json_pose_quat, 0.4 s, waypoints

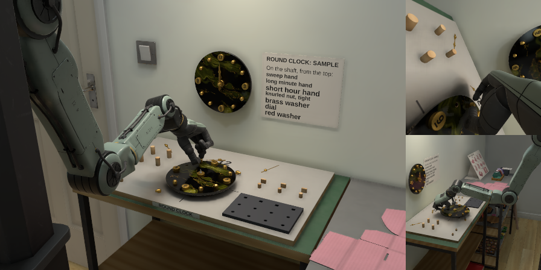R 680 -156 901, -3 -44 -90, 100 -7 0, 7, tips 22 37 128, 24 75 130, 8 52 89, -13 49 80. Base. Camera -572 -467 1517, 90 22 -38, 23 -97 -2
{"arm": {"position": [0.680, -0.156, 0.901], "rotation": [0.152, 0.713, 0.664, -0.164], "gripper": 0.007, "thumb": [0.022, 0.037, 0.128], "index": [0.024, 0.075, 0.130], "middle": [0.008, 0.052, 0.089], "ring": [-0.013, 0.049, 0.080]}, "base": [0.000, 0.000, 0.000]}

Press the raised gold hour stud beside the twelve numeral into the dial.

{"arm": {"position": [0.680, -0.155, 0.899], "rotation": [0.066, 0.700, 0.708, -0.063], "index": [0.023, 0.075, 0.130], "ring": [-0.013, 0.048, 0.079]}}
